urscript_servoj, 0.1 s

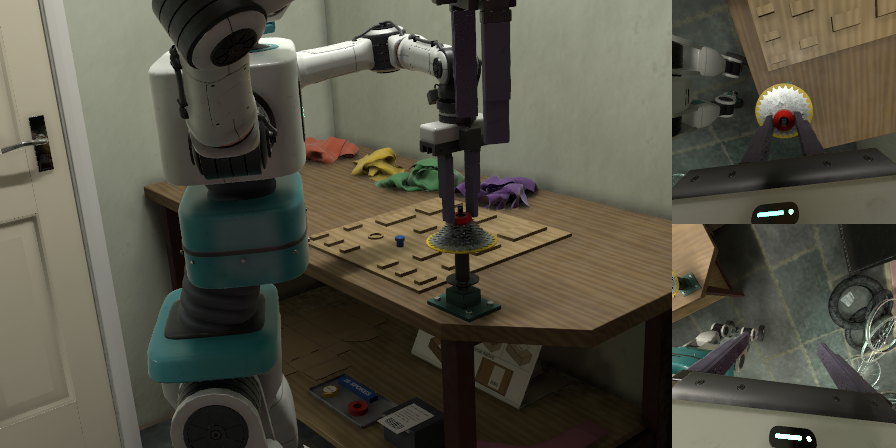R joints 1 123 27 93 -53 111 -162, 333 -426 460, 0 0 -100, 0 -100 0, 128. L joints 95 30 -92 108 94 -90 -168, 409 92 182, 0 1 -100, 91 42 0, 39. Torso joints 396. Base. Camera 136 -1299 650, 4 95 -32, 99 -6 -8
servoj([0.0091, 2.1505, 0.4751, 1.6179, -0.9201, 1.9434, -2.8258]) # right
rq_move(0) # right
servoj([1.6529, 0.5243, -1.6015, 1.8847, 1.6423, -1.5673, -2.9243]) # left
rq_move(178) # left
set_torso([0.396])
set_base([0.000, 0.000, 0.0000])

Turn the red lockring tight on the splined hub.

servoj([1.6528, 0.5250, -1.6013, 1.8837, 1.6444, -1.5665, -2.9230]) # left
rq_move(148) # left
